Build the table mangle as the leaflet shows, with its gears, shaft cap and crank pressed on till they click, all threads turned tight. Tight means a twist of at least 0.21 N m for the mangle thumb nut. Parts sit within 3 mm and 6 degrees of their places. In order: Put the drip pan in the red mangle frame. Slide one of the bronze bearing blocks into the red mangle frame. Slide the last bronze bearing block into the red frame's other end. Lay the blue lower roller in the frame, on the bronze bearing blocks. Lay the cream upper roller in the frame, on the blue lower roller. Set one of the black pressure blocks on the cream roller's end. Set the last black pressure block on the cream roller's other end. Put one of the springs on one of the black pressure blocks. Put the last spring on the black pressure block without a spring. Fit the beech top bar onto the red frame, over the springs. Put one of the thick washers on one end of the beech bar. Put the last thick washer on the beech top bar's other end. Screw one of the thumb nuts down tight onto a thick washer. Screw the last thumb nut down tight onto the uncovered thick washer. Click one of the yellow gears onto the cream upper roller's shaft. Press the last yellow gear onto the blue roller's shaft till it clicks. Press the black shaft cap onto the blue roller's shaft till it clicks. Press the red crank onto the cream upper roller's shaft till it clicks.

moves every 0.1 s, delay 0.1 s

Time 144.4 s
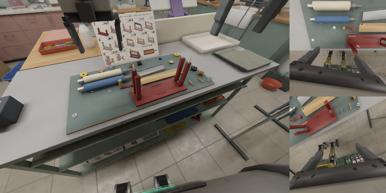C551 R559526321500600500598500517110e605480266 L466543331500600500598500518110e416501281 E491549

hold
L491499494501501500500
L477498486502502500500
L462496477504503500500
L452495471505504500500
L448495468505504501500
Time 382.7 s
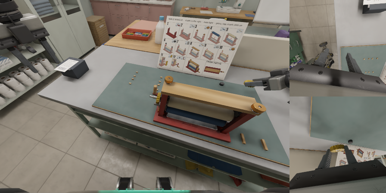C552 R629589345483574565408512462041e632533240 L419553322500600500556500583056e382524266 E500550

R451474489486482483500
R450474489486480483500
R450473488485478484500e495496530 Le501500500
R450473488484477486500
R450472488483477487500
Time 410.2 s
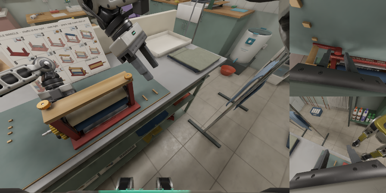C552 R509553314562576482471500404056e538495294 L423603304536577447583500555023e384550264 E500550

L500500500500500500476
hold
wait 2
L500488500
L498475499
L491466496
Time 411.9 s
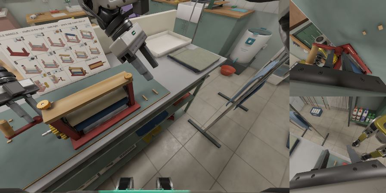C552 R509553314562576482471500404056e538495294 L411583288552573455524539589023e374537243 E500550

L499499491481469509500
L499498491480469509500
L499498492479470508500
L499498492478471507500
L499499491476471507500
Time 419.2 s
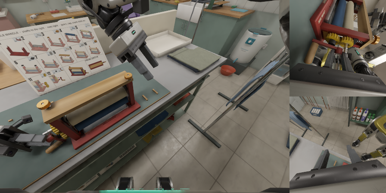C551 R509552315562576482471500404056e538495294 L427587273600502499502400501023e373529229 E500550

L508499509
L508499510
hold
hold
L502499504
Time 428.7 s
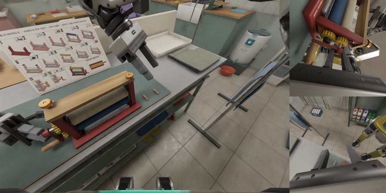C551 R509552315562576482471501404056e539495294 L426582275597488480492403522023e374538235 E500550

L510499507
L506499504
L502499501
L498499498
L498499498
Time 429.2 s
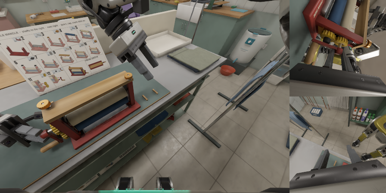C551 R509552314562576482471500404056e538495294 L425582274598488482492403522023e373537234 E500550

R499500500 L498499498
L497499498
hold
hold
hold
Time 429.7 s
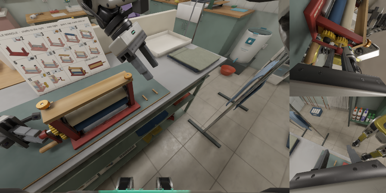C552 R508552314562576482471500404056e538495293 L425582274598488483492403521023e373536233 E500550

R501500499 L499499499500501499515
hold
hold
hold
L498501499
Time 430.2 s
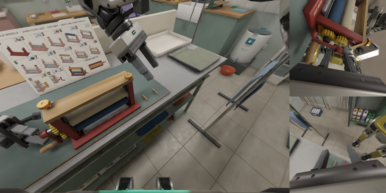C552 R509552314562576482471500404056e538495293 L424582273598488483491403521038e373536233 E500550

L489501496
L480500496502500502500
L479501515510499508500
L483502537518500515500
R500500501 L494497544524501520500
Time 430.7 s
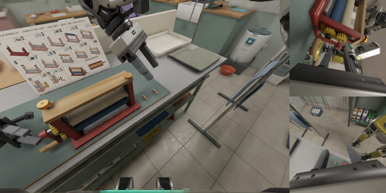C551 R509552314562576482471500404056e538495294 L418582275598494483497401515038e373536233 E500550

L504491541526503522500
L511487534527505523500
L514486530526507523500
L515485526525509523500
L516484524524512523500
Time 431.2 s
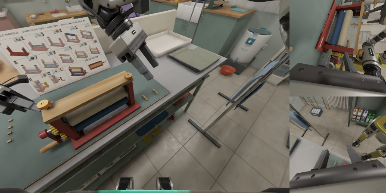C552 R509552315562576482471500404056e538495294 L419577295589542484535412468038e373534235 E500550

L515484523523514523500
L515484523522515523500
L515483523520517523500
L514482523518518524500e512509542
L514481525516519525500e517503549
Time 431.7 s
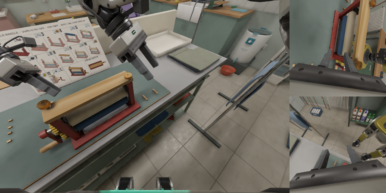C551 R509552315562576482471500404056e538495294 L428567310554584490549459423038e376540252 E500550

L515478524514520525500e521492551
L513474514511521525500e520479543
L507470500509520524500e514473528
L499472481506514517500e504479508
Re500499499 L493478466e491484485
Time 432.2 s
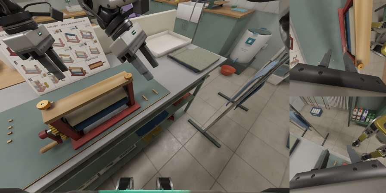C552 R509552315562576482471500404056e538495293 L434554316509600499526496404038e384531269 E500550

L491489459497493491500e479492461
L492497459492483478500
L493501463488478473500
L495502467486477472500
L496503470483477473500
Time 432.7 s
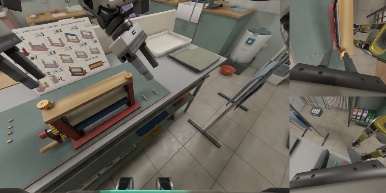C552 R509552315562576482471500404056e538495293 L430550297530595494540482410038e375529249 E500550

L496503472481479474500
L496503474480481474500
L496504475479483475500
L495505475477485475500
L494506475475487475500e505495473
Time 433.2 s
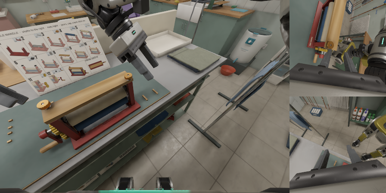C552 R509552315562576482471500404056e538495293 L429552282575565486548433443038e373526219 E500550

L494507476473489476500
L493508476473492477500
L492509473472495477500
L490510472472497477500
L490510474476499480500
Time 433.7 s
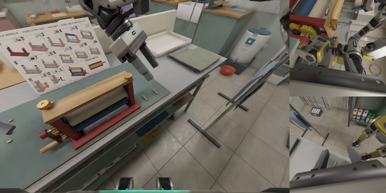C552 R509552315562576482471500404056e538495293 L424556266598510482510401499038e376522210 E500550

L491509478482500485500
L495506487490501492500
L499502495
hold
hold
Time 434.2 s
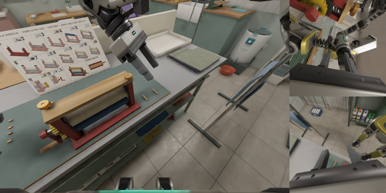C552 R509552315562576482471500404056e538495293 L421560259598487483491403521038e375522212 E500550

hold
hold
hold
hold
hold
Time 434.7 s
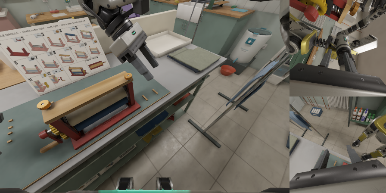C552 R509552315562576482471500404056e538495293 L422559259598488483492402520038e375522212 E500550

hold
hold
hold
hold
hold
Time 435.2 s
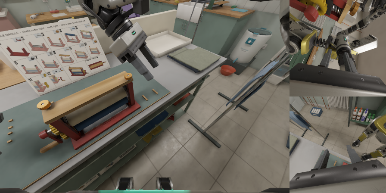C552 R509552315562576482471500404056e538495293 L422559259598488483492402520038e375522212 E500550

done
